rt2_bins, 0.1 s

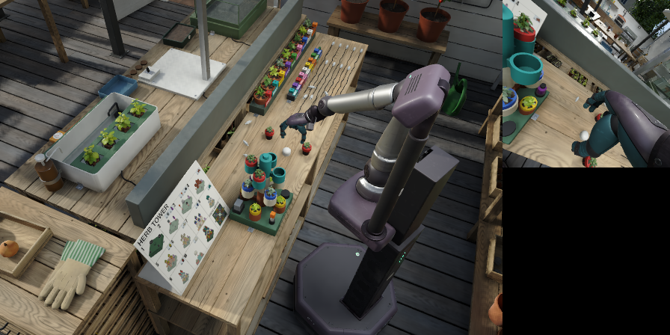R 437 72 263, -1 1 -100, 93 37 0, 68, tips 15 5 124, 24 89 126, 6 89 126, -10 40 66, -21 39 59. Base. Camera -344 1018 1461, 48 -44 -75, -65 -76 3

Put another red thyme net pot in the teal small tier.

0 132 115 116 127 127 116 72 128 128 128 128 128 128 128 128 128 128 128 128 128 128 128 128 128 128
